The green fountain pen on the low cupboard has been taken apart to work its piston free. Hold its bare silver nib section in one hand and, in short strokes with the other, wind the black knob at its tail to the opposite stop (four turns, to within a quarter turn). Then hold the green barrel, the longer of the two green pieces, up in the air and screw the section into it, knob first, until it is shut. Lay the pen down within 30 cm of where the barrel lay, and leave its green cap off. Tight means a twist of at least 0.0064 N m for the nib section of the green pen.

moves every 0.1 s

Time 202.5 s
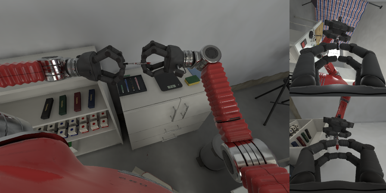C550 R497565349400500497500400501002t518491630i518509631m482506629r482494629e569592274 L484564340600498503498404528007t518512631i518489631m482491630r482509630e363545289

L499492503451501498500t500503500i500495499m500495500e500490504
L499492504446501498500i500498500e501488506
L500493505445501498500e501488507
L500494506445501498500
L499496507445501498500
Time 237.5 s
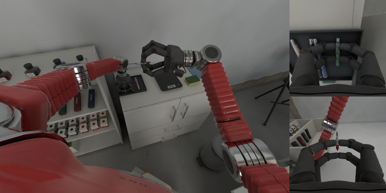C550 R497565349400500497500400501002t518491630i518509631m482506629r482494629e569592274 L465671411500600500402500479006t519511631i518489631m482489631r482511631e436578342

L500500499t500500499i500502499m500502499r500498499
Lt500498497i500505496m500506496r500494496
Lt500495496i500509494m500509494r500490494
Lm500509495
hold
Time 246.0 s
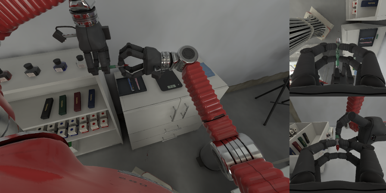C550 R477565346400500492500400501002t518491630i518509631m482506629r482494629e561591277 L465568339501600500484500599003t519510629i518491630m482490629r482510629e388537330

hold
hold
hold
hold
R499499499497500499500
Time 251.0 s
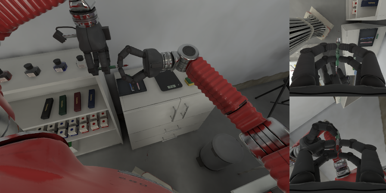C550 R478564337402500479509590456011t518486631i518513631m482510629r482490630e579578281 L465568339502600500484500599003t519510629i518491629m482490629r482510629e388538330

Rt500498500i500504500m500506501r500494501
Ri500501500
hold
hold
R499499499504502500500
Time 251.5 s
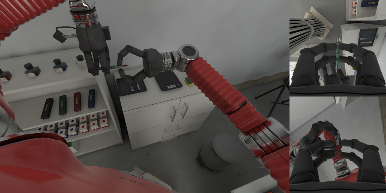C550 R478564337402500480509590457014t518485631i518515631m482514630r482486630e579578281 L465568339501600500484500599003t519510629i518491629m482490629r482510629e388538330

R499500498511505501500
R500502497523505503500
R500504497538503506500
R500506499549500508500
R499507500554499508500 Lt500497498i500508495
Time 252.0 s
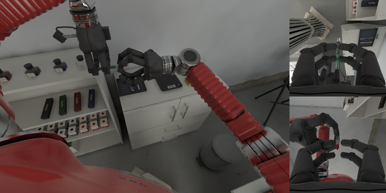C550 R478566337401501485499599515014t518485631i518515631m482515630r482485630e578584277 L465568339501600500484500599003t519510629i518491629m482490629r482510629e388538330

R499507502555499508500e488511497
R499507503557499509500e487509498
R499505505556499509500
R498504506557499509500
R498503507556499508500
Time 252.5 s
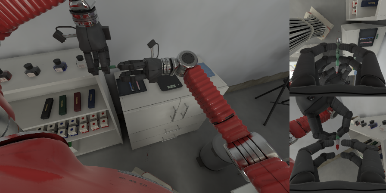C550 R478570339401501485487539591014t518485631i518515631m482515630r482485630e571589276 L465568339502600500484500599003t519510629i518491629m482490629r482510629e388537330

R498501508556499509500
R499498508557499509500
R499497508555499508500
R498495507556499508500e491496504
R498494506555499509500e492496504
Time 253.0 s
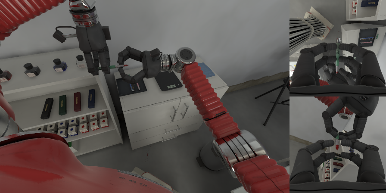C550 R477569344401502485487441580014t518485631i518515631m482515630r482485630e563588278 L465568339501600500484500599003t519510629i518491629m482490629r482510629e388537330

R499493505555499509500e492497503
R499491504555500509500e495496503
R498490502554500508500e502494504
R499490500555499508500e501496503
R500491499555499508500e497499501
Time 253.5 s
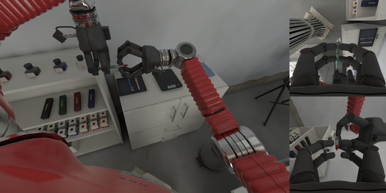C550 R477565345401502485499400494014t518485631i518515631m482515630r482485630e562586280 L465568339501600500484500599003t519510629i518491629m482490629r482510629e388537330

R500491498553499508500e498501500
R500492497547500507500e506499500
R500494497532500505500e506499500
R500496498519500503500e502499500
hold
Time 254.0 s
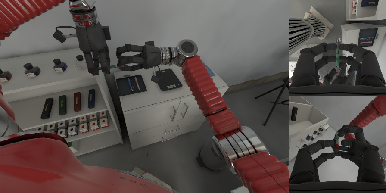C550 R477563345401502486507422437014t518485631i518515631m482515630r482485630e562586280 L465568339501600500484500599003t519510629i518491629m482490629r482510629e388538330

hold
R500498498500500500500
hold
R500499499
Rt500504500i500497500m500497500r500503500
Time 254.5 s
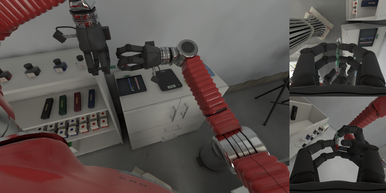C550 R477563344401502486507423437014t518485631i518515631m482515630r482485630e563586279 L465568339501600500484500599003t519510629i518491629m482490629r482510629e388538330

R500499500500499501500t500506500i500495500m500495500r500505500
R501499499i500495500r500505500
Rt500501500i500495500m500495500r500505500
Rt500498499i500495500m500495500r500505500
Ri500500499m500495500r500505500
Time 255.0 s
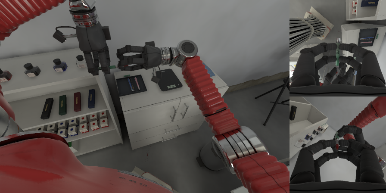C550 R477563344401501485509423437005t518488631i518509631m482507631r482493631e562586280 L465568339502600500484500599003t519510629i518491629m482490630r482510629e388537330

R500499500497500499500t500501499i500499499m500500499r500501499
R500500501490500498500t500505498i500496497m500497497r500503497
R500502501479500497500t500506498i500492496m500494496r500506496
R499504502465501495500t500506497i500491495m500493496r500507496
R499506502455501493500
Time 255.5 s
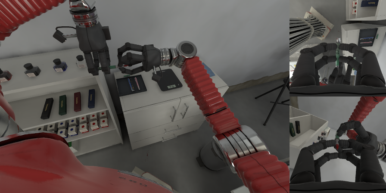C550 R477564345401501485505407463002t518490630i518508630m482506629r482494629e563586280 L465568339501600500484500599003t519510629i518491629m482490630r482510629e388538330

R500507500449501492500
R500507499446501491500i500491496m500493497e510498501
R500507497446501491500e512498500
R501506496446501492500e511499499
R501506494446501492500e511500498
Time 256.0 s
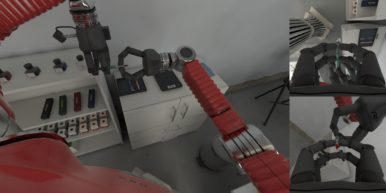C550 R477568345401501486490422562002t518490630i518508631m482506630r482494630e567585280 L465568339502600500484500599003t519510629i518491629m482490630r482510629e388538330

R500505493446500492500e512500498
R501503492445500492500
R501501491445501491500
R501499490444501491500
R501498490445501492500
